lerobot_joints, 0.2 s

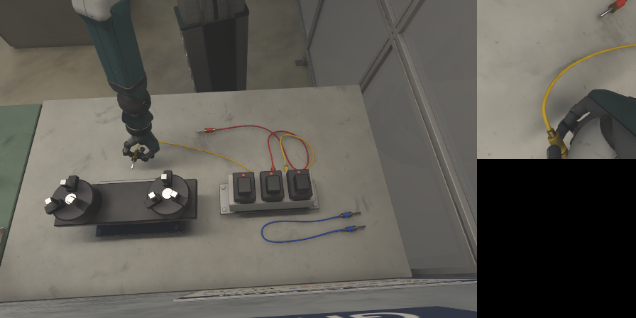R joints 44 72 98 -8 -133, 410 -392 64, 16 -77 -62, 18 64 -75, 2, tips 17 35 106, 18 58 107, 7 45 63. Torso joints 890. Base. Camera 829 -185 844, -38 11 -92, 31 95 -1
{"j1.pos": 44.5, "j2.pos": 71.7, "j3.pos": 97.5, "j4.pos": -8.2, "j5.pos": -133.4, "grip.pos": 2, "thumb_x.pos": 16.9, "thumb_y.pos": 35.0, "thumb_z.pos": 105.8, "index_x.pos": 18.4, "index_y.pos": 58.3, "index_z.pos": 107.1, "middle_x.pos": 6.6, "middle_y.pos": 45.4, "middle_z.pos": 62.6, "t1.pos": 889.5, "forward.pos": 0.0, "left.pos": 0.0, "turn_left.pos": 0.0}

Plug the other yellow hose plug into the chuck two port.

{"j1.pos": 43.9, "j2.pos": 73.8, "j3.pos": 94.0, "j4.pos": -6.3, "j5.pos": -135.4, "grip.pos": 0, "thumb_x.pos": 20.9, "thumb_y.pos": 52.5, "thumb_z.pos": 95.3, "index_x.pos": 21.4, "index_y.pos": 42.3, "index_z.pos": 97.6, "middle_x.pos": 6.6, "middle_y.pos": 45.1, "middle_z.pos": 62.3, "t1.pos": 889.6, "forward.pos": 0.1, "left.pos": 0.0, "turn_left.pos": 0.0}
